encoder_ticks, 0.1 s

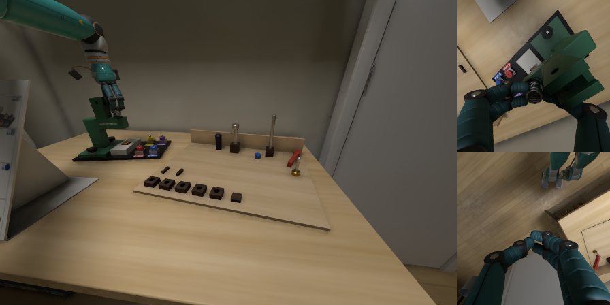R joints 98 91 -54 126 118 -102 -28, 332 -272 336, 0 1 -100, 0 100 1, 0, tips 0 -7 145, 12 3 146, -12 3 146. L joints 55 90 -48 42 -79 89 53, 384 717 161, 0 -6 -100, 8 100 -5, 16, tips 0 19 129, 12 -14 130, -12 -14 131. Torso joints 468. Base. Head 37 26. Camera 181 55 268, 72 54 -44, 60 -80 0
3161,3087,1435,3477,3393,893,1730,0,0,-7,145,12,3,146,-12,3,146,2674,3071,1497,2528,1152,3060,2647,16,0,19,129,12,-14,130,-12,-14,131,468,0,0,2048,2468,2344

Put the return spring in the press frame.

3161,3087,1435,3477,3393,893,1730,0,0,-6,145,12,2,146,-12,2,146,2670,3065,1497,2522,1156,3057,2642,2,0,16,127,12,-9,128,-12,-10,129,468,0,0,2048,2468,2344
